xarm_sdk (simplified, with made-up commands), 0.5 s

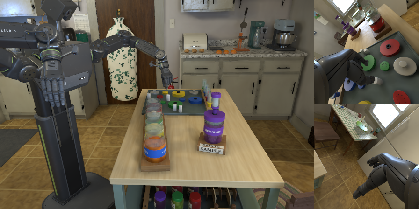R 478 -307 1185, 0 0 -100, 79 -62 0, 81, tips 13 -10 103, 18 89 104, 3 90 105, -11 90 102, -24 88 86. L 374 492 968, 0 0 -100, -78 62 0, 22, tips 12 -15 104, 12 -64 106, 5 -37 62, -8 -34 55, -18 -33 50. Base. Camera 1117 -710 1447, -51 76 -39, 84 55 -2
right.set_servo_cartesian([477.6, -307.4, 1185.2, -180.0, -0.2, 51.8])
right.set_gripper_position(850)
right.move_thumb(12.5, -10.4, 103.3)
right.move_index(17.7, 89.0, 104.3)
right.move_middle(3.3, 89.6, 105.3)
right.move_ring(-10.5, 89.9, 102.2)
right.move_little(-23.7, 87.9, 85.8)
left.set_servo_cartesian([374.4, 491.8, 967.8, -179.8, 0.1, -128.6])
left.set_gripper_position(235)
left.move_thumb(12.5, -15.4, 104.2)
left.move_index(12.3, -63.7, 105.5)
left.move_middle(5.4, -37.0, 61.8)
left.move_ring(-8.4, -33.6, 55.3)
left.move_little(-18.1, -32.7, 50.1)
base.move(0.0, 0.0, 0.0)

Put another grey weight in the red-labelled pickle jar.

left.set_servo_cartesian([253.9, 567.8, 941.4, -180.1, 0.2, -126.1])
left.set_gripper_position(233)
left.move_thumb(12.6, -15.3, 104.2)
left.move_index(12.3, -63.8, 105.1)
left.move_middle(5.4, -37.2, 61.3)
left.move_ring(-8.5, -33.6, 55.4)
left.move_little(-17.4, -32.5, 49.5)
